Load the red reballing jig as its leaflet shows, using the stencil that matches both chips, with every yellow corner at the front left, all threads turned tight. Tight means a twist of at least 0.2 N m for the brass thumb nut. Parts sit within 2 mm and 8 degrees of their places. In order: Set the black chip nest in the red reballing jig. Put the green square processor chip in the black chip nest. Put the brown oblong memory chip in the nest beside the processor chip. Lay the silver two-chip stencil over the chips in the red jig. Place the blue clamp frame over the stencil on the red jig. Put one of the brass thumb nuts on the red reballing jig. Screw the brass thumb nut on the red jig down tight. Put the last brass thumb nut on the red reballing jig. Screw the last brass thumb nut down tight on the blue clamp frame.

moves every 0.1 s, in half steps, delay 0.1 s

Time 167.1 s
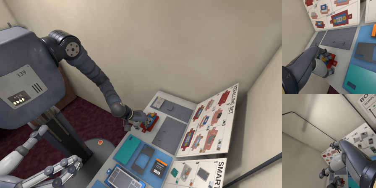C545 R454571283559500581580509441096t515488623i521606624m504606625r487607622l472604602e346620240 L495677358501600500405501470031t516477624i524430625m508431625r490460566l478461559e432637422

L490504542m499500500
L508502540m500496501
L526502533i500496501m500495502
L537502514i500494501
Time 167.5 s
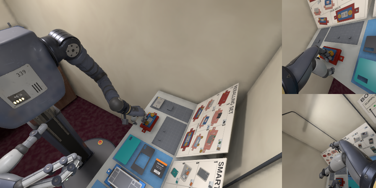C545 R453571284559500581580509441096t515488623i521606624m504606625r487607622l472604602e346620240 L493677367501600500405501469027t516477624i523434624m506434624r490460566l478461559e429634430

L539502493i501491502m500498501
L530502475i502490502m500499500e526506477
L516500460i502492501
L508500457i502499500
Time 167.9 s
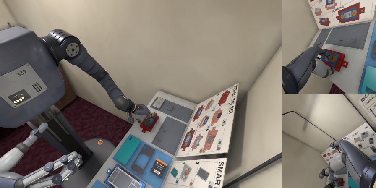C545 R454570284559500581580509441096t515488623i521606624m504606625r487607622l472604602e346620240 L499677368501600500405501468033t516476624i523426626m506430625r490460566l478461559e433634429

L506500460
L495500465i500504499
L482500473i499504499m501507498
L470500486m500508498
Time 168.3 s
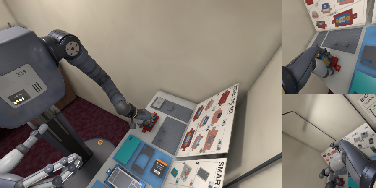C545 R454571284559500581580509441096t515488623i521606624m504606625r487607622l472604602e346620240 L501677359501600500405501468037t516477624i525426626m506424626r490460566l478461559e436637421

L463500501i499502500m499510498
L465502519i500501500m498511497
L475502536m498509498
L483502544
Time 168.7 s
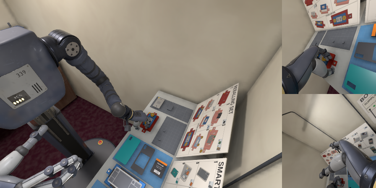C545 R454571283559500581580509441096t515488623i521606624m504606625r487607622l472604602e346620240 L495677358501600500405501469030t516477624i523430625m507432624r490460566l478461559e432637422

L492504543499500502500
L509504539m500497501e501482537
L526502533i500496501m500495501e513484526
L536502515i500493502e521494505
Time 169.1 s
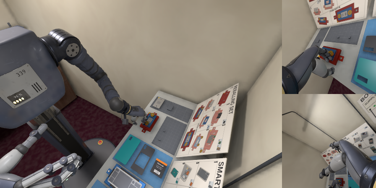C545 R453571284559500581580509441096t515488623i521606624m504606625r487607622l472604602e346620240 L493677367501600499405501469026t516477624i523435624m506435624r490460566l478461559e429634430

L541502494i501490502m500497501
L530502475i502488502
L515500462i502490501
L505500469i502497500
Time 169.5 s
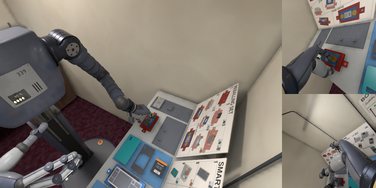C545 R454570284559500581580509441096t515488623i521606624m504606625r487607622l472604602e346620240 L499678368501600500405501468033t516476624i523427626m506430625r490460566l478461559e433634429

Li501502500
Li500504500
Li499505500m501504499
L499500494i499505499
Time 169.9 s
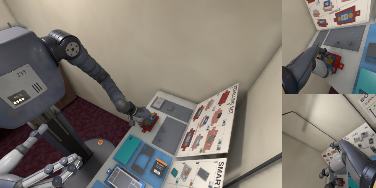C545 R454571284559500581580509441096t515488623i521606624m504606625r487607622l472604602e346620240 L500678364501600500405501469036t516477624i525425626m506426626r490460566l478461559e434635426

L503500482i499506499m501505498
L505498469
L494498467m501507498
L482500470i500500501
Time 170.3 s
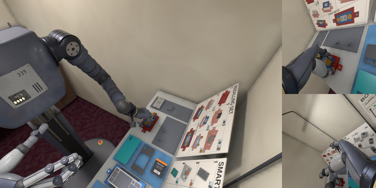C545 R454571284559500581580509441096t515488623i521606624m504606625r487607622l472604602e346620240 L501678361501600500405501469034t516477624i524430625m507425626r490460566l478461559e436636423

L467500484i500499500m499510497
L460500501i500499500m498510497
L468500521m498510497
L477502535m499504499
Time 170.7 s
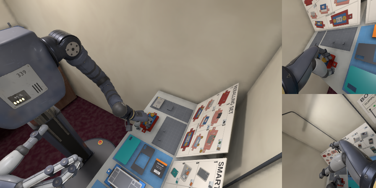C545 R454571283559500581580509441096t515488623i521606624m504606625r487607622l472604602e346620240 L496677357501600499405501470031t516477624i524430625m508431624r490460566l478461559e433637421

L487504540m499499501e489484539
L492502539m499497502
L509502539m500495502
L526502533i500495501
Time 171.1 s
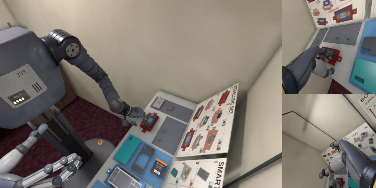C545 R454571284559500581580509441096t515488623i521606624m504606625r487607622l472604602e346620240 L492677365501600500405501469027t516476624i524433625m506434624r490460566l478461559e430634429

L536502515
L539502493i501491502m500498500
L528500474i502490502m500499500
L515500462i502492501
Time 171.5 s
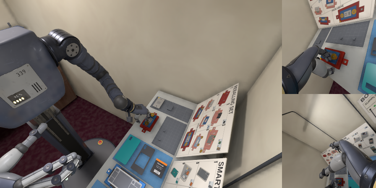C545 R453570284559500581580508441096t515488623i521606624m504606625r487607622l472604602e346620240 L498678369501600500405501469030t516476624i522432625m506430625r490460566l478461559e432633431

L504500471i502499500
hold
Li500503499
Li499504499m501503499
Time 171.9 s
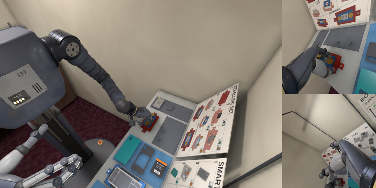C545 R454571283559500581580509441096t515488623i521606624m504606625r487607622l472604602e346620240 L500678364501600500405501469036t516477624i525424626m506427626r490460566l478461559e434635426

L500500493i499505499m501504499
L504500481i499506499
L505498469i499506499m501504499
L495498465i499503500m501506499
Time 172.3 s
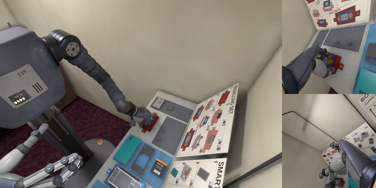C545 R454571284559500581580509441096t515488623i521606624m504606625r487607622l472604602e346620240 L501678363501600500405501468034t516477624i524428625m506426626r490460566l478461559e435636425

L482500470m500508498
L468502482i500499501m499510498e491504496
L461500499m499511497e486498510
L466500520m498511497
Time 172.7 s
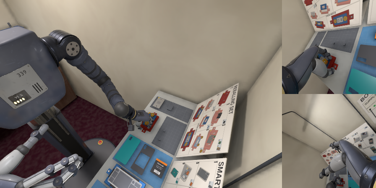C545 R454571283559500581580509441096t515488623i521606624m504606625r487607622l472604602e346620240 L499678357501600500405501469034t516477624i523431625m508425626r490460566l478461559e435637421

L477500535m498506498
L486502541m499500500
L492502539m500498501
L508502537m500495502
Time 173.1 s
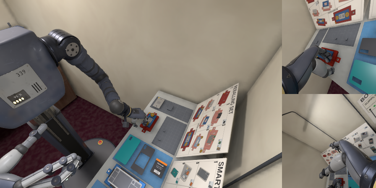C545 R453571284559500581580509441096t515488623i521606624m504606625r487607622l472604602e346620240 L493678363501600499405500469027t516477624i524432625m506436623r490460566l478461559e431635427

L524502532i500496500m500494502
L537500514i500494500
L539500493i501492501
L528500474i501493501
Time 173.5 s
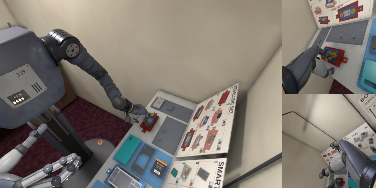C545 R453570284559500581580509441096t515488623i521606624m504606625r487607622l472604602e346620240 L496678369500600500405500469029t516476624i523433625m506430625r490460566l478461559e431633432

L514500459i502495501e520512468
L507500456e519512467
L505498462i501503500
L495500465i500503500m501504499
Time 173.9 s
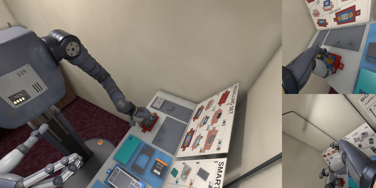C545 R454571284559500581580509441096t515488623i521606624m504606625r487607622l472604602e346620240 L501678363501600500405501468036t516476624i524425626m505426626r490460566l478461559e435635426

L483500468i499503499m501507498
L476500471i499503500m501510498
L477500477m500511497
L507500493i500501500m499509498
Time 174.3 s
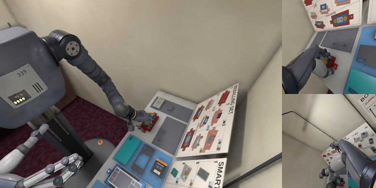C545 R454571283559500581580509441096t515488623i521606624m504606625r487607622l472604602e346620240 L499678357501600500405501469034t516477624i524429625m507426626r490460566l478461559e436637420

L541500512m499500500
L539502538m500497501
L516500553
L492498556e488478555
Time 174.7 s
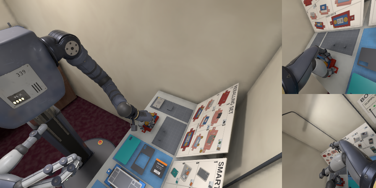C545 R454571283559500581580509441096t515488623i521606624m504606625r487607622l472604602e346620240 L503678359500600500405500469030t516477624i524430625m506432625r490460566l478461559e437637421

L478498548e484480550
L475500524
L478500499
L492500477
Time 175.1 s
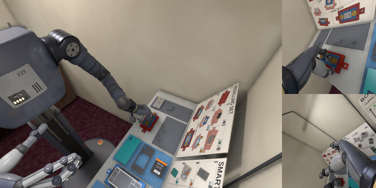C545 R453571284559500581580509441096t515488623i521606624m504606625r487607622l472604602e346620240 L500678369501600499405500469031t516476624i524430625m507430625r490460566l478461559e434633431

L503502465
L507500459i500505499
L506500457i500507499
L496500460i500506499
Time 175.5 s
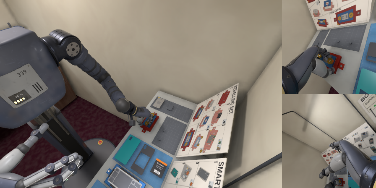C545 R454571284559500581580509441096t515488623i521606624m504606625r487607622l472604602e346620240 L501678364501600500405501468035t516476624i524427626m506426626r490460566l478461559e435635426

L484500467i500501500m500507498
L475502473m500509498
L478500479i500498501m499510498
L511500495m499507498
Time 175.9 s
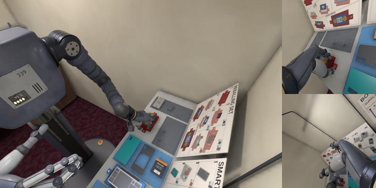C545 R454571283559500581580509441096t515488623i521606624m504606625r487607622l472604602e346620240 L499678356501600500405501469032t516477624i524431625m507427626r490460566l478461559e435638420

L542500513i500499500m500501500
L539502535m500497501e519484525
L516500550
L500498542
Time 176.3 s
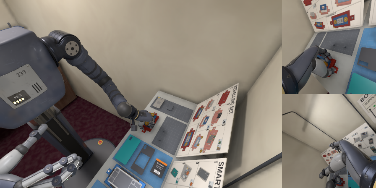C545 R454571283559500581580509441096t515488623i521606624m504606625r487607622l472604602e346620240 L503678359500600500405500469030t516477624i524430625m506432625r490460566l478461559e438637421

L492500521
hold
L500500500
hold
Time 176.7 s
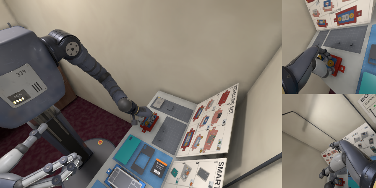C545 R453570284559500581580509441096t515488623i521606624m504606625r487607622l472604602e346620240 L503678365501600500405500469032t516477624i524430625m506430625r490460566l478461559e436634427

hold
L500500500500480500500
L500500500500460500500t499496500i500504500m500504500
L501500498500454500500m500505500
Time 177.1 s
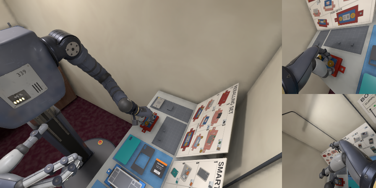C545 R454571284559500581580509441096t515488623i521606624m504606625r487607622l472604602e346620240 L503678365501600500407500463032t516476624i524430625m506430625r490460566l478461559e436636424

L501500498502458501500t500496500i500505500m500505500
L501500498502466501500t500496500i500505500m500505500
L500500500501478498500t500496500i500505500m500505500
L499500502501490498500t500501500i500505500m500501500
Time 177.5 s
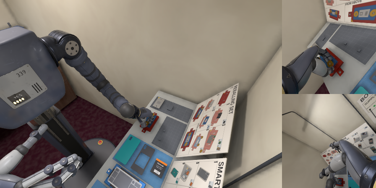C545 R454571283559500581580509441096t515488623i521606624m504606625r487607622l472604602e346620240 L503678365500600500423500437022t515473624i524435625m506435626r490460566l478461559e435640413

L500500500500500500500i500505500e507498505
L500500500500506500500t501489497i499504498m500506497r500500499
L500500500500512500500t502480494i498507497m500510496r500500497l501499498
L500500500500530500500l501499497
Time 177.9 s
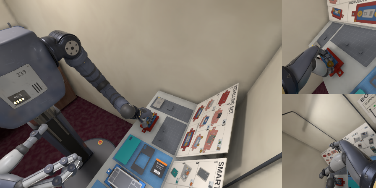C545 R454571284559500581580509441096t515488623i521606624m504606625r487607622l472604602e346620240 L503678365501600500424501435020t515473624i524439626m506437625r490460566l478461559e435640412

L500500500500546500500t502480494i499508497m499510496r500500497
L500500500500554500500t502479493i499509497r500500497l501500498
L502500501500556500500t500478493i499510497m499510496r500500497l500500498
L502500501500554500500t500475491i498511496m500511495r500500497l500500498e517460569
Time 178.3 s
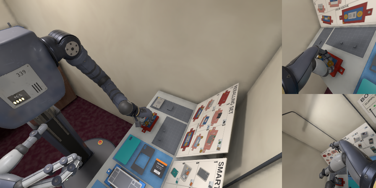C545 R454571284559500581580509441096t515488623i521606624m504606625r487607622l472604602e346620240 L503678365501600500408501460017t517471624i524438625m506438625r490460562l479460556e436636423

L500498500498554499500t499473490i498513496m500511495r500500497l500500498
L500500500497556500500r500499497l500499498
L502500501499556502500t498473490l500499498
L503498500500554500500t497473490i498513495r500499498l500499498
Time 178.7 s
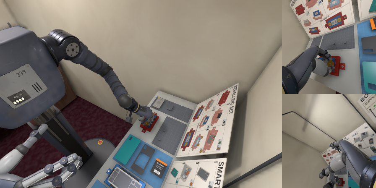C545 R454571284559500581580509441096t515488623i521606624m504606625r487607622l472604602e346620240 L503678365501600500400501501016t518470624i524438625m505439625r490460559l479460553e440627437

L501500498500550500500
L501500498498532499500
Lt495473489r500499499l500499499
hold
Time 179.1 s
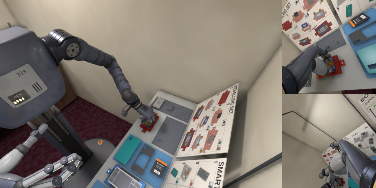C545 R454571284559500581580509441096t515488623i521606624m504606625r487607622l472604602e346620240 L503678365501600500406501535016t520470624i524438625m505440625r490459557l478459552e445617446

Lt493474489r500498499
L503500500500502500500
L503500500500518500500
L503500500500536500500t492474490
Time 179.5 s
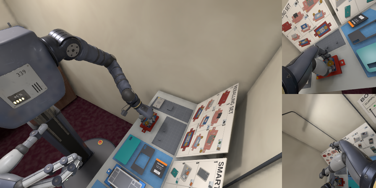C545 R454571284559500581580509441096t515488623i521606624m504606625r487607622l472604602e346620240 L503678365501600499407501537016t519470624i524438625m505440625r490457556l478458551e445617446

L503500500500544500500
L503498500500542500500t490474490
L503498502500526500500
Li498510497m501512495
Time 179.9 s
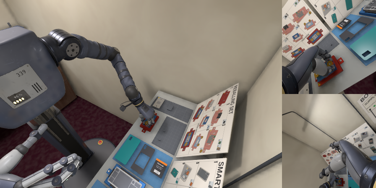C545 R454571283559500581580509441096t515488623i521606624m504606625r487607622l472604602e346620240 L503678364500600499422501563015t519469624i523440624m505438625r490457556l478458551e453607451

hold
Lt489474489
L505500503501504498500
L505500503503518500500t488474489i499510496
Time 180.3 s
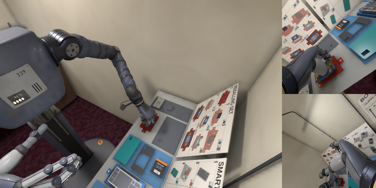C545 R454571283559500581580509441096t515488623i521606624m504606625r487607622l472604602e346620240 L503678364500600499423501564015t519469624i523440625m506438625r490457556l478458551e454606451

L505500503502536501500
L505500503500544500500
L505500503500540500500
L511500508501524498500i499504499m499514494
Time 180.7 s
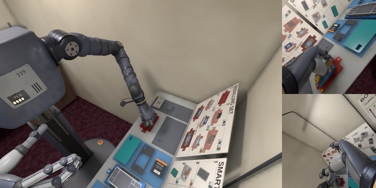C545 R453571283559500581580509441096t515488623i521606624m504606625r487607622l472604602e346620240 L502678364499600499442501581012t518468624i523444623m507437626r490457556l478458551e460599452

L511500508501510498500
hold
Lt489477490m500516493
L502502501500500500500
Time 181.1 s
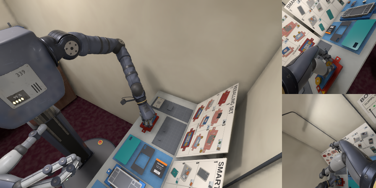C545 R453571283559500581580509441096t515488623i521606624m504606625r487607622l472604602e346620240 L502678364499600499448501585012t518467624i523443624m506436626r490457556l478458551e463595452

hold
hold
Lt491480491i499504498m498515493
hold
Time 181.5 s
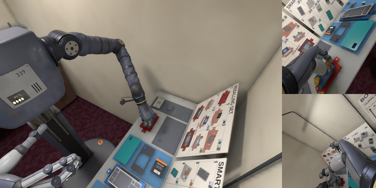C545 R453571283559500581580509441096t515488623i521606624m504606625r487607622l472604602e346620240 L501678363499600498448501585009t514466623i522448622m508436626r490457556l478458551e462595452

Lt495481493m498514494
L514500508t496491497i500499500m500507497
L520498509t501500500i501498501m501500500
L522498511504500498500t500502500i501497501m501499500
Lt498502500i500496501m500498500
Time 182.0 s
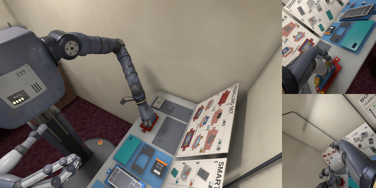C545 R453571283559500581580509441096t515488623i521606624m504606625r487607622l472604602e346620240 L501678364499600498448501586010t516467624i522449621m508435626r490457556l478458551e463595452

Lt497503500i500495501m500497500
L514502508501498498500t497506499i500489501m499494499r500501502l500501502
Lt498507500i500486502m499496499r500501504l500501503
Lt498506500i500487501r500503505l501502506
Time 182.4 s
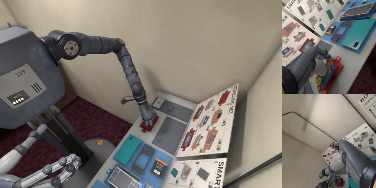C545 R453571283559500581580509441096t515488623i521606624m504606625r487607622l472604602e346620240 L503678364500600499448501586022t515473624i523440624m508431626r490457556l478458551e463594452

L502500501t500503501i500492502m499500500r500501506l501501504
Lt501500501i500498501l500500503
Li500502500r500499503l500500502
Lr500500502
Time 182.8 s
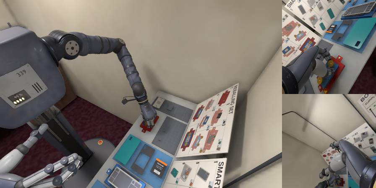C545 R454571284559500581580509441096t515488623i521606624m504606625r487607622l472604602e346620240 L503678365500600499448501585035t514478624i523428626m506429625r490460563l478460557e463594452

Lr500500502
Ll500500501
L498500499500496500500r500500501
L498500499500488500500
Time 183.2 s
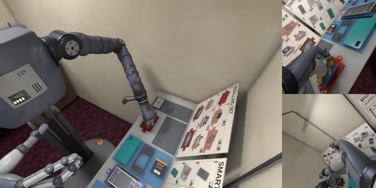C545 R454571284559500581580509441096t515488623i521606624m504606625r487607622l472604602e346620240 L504678365500600499448500585032t515477625i523430625m506429625r490459565l478460558e463594452

L498500499500478500500l501501501
L500498500500468500500
L500500500500456500500
L500500500500446500500
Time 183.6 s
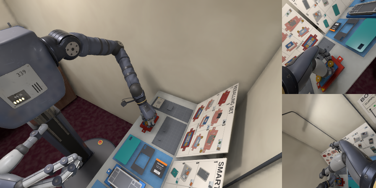C545 R454571284559500581580509441096t515488623i521606624m504606625r487607622l472604602e346620240 L503678365500600499435500576032t515477625i523430625m506429625r490459566l479461559e459599452

L497500500501440498500
L498500499501438498500
L500500500501442498500
L500500500502450501500
